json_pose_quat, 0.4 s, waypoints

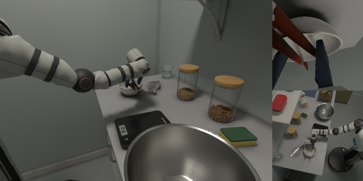R 560 -28 75, 9 54 -84, -99 16 0, 66. Camera 159 -681 390, 52 74 -42, 81 -59 -3
{"arm": {"position": [0.560, -0.028, 0.075], "rotation": [0.216, -0.620, 0.732, 0.185], "gripper": 0.066}}

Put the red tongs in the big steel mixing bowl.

{"arm": {"position": [0.567, -0.028, 0.073], "rotation": [0.215, -0.617, 0.735, 0.183], "gripper": 0.054}}
